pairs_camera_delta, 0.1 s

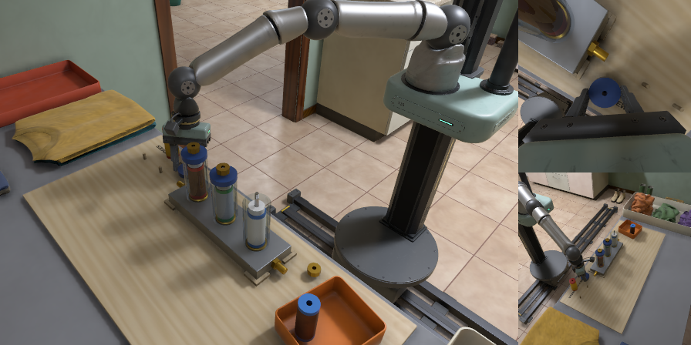R -184 -14 1060, -4 87 48, -99 -10 10, 56. Base. Camera 688, 1 -78 -63

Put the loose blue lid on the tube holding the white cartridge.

position x=+3 y=-4 z=-5 grip=-9 | base forward=+0 left=+0 turn_left=+0.0
